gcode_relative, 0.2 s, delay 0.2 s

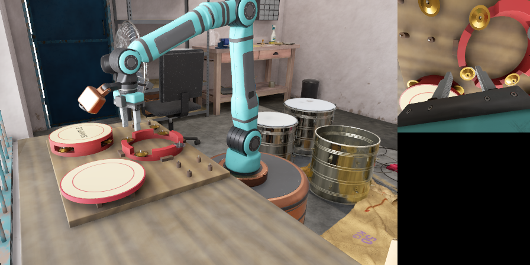R 651 87 84, 0 0 -100, -38 92 0, 55. Camera 931 1053 424, -47 -81 -35, -87 50 0

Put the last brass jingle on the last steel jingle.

G91 G1 X-35.0 Y-26.3 Z-2.0
